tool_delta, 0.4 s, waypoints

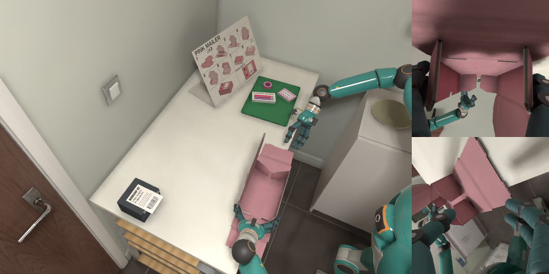R 370 1008 770, -48 67 -57, 67 70 25, 70, tips 0 -44 146, 12 43 147, -12 43 147. L 190 1050 461, 32 57 76, -92 0 39, 126, tips 0 81 143, 12 -76 145, -12 -78 144. Base. Camera 1880, 0 78 62, 100 0 0

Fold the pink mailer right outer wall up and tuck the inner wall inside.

R504544475512510468501t500500500i500500500m500500500 L502500501500500500499t500492504i500510504m500504501
